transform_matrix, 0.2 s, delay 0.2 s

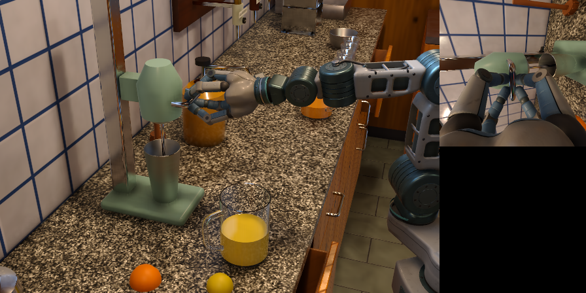R 547 -410 325, 78 -57 -25, 28 68 -68, 19, tips 0 -20 156, 18 0 156, 0 19 156, -19 0 156. Camera 826 715 834, -25 -84 -48, -96 29 -1
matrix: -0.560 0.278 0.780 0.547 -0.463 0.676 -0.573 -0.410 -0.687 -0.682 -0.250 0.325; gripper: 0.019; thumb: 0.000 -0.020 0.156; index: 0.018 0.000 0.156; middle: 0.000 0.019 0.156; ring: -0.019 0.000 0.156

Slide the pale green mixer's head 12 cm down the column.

matrix: -0.566 0.272 0.778 0.546 -0.459 0.680 -0.572 -0.410 -0.685 -0.681 -0.260 0.318; gripper: 0.005; thumb: 0.000 -0.016 0.155; index: 0.013 0.000 0.154; middle: 0.000 0.014 0.154; ring: -0.013 0.000 0.154
